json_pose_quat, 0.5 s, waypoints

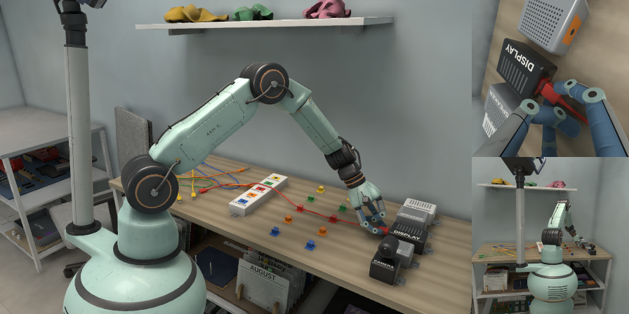R 463 -424 33, 1 -59 -81, 5 81 -59, 24, tips 0 28 102, 16 5 145, -15 6 145. Base. Camera -478 -604 622, 73 57 -37, 60 -80 -3
{"arm": {"position": [0.463, -0.424, 0.033], "rotation": [0.012, 0.025, 0.950, -0.310], "gripper": 0.024, "thumb": [0.000, 0.028, 0.102], "index": [0.016, 0.005, 0.145], "middle": [-0.015, 0.006, 0.145]}, "base": [0.000, 0.000, 0.000]}

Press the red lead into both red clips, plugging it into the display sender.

{"arm": {"position": [0.462, -0.432, 0.032], "rotation": [-0.018, -0.019, 0.948, -0.316], "gripper": 0.010, "index": [-0.006, -0.003, 0.133], "middle": [0.007, -0.003, 0.133]}}
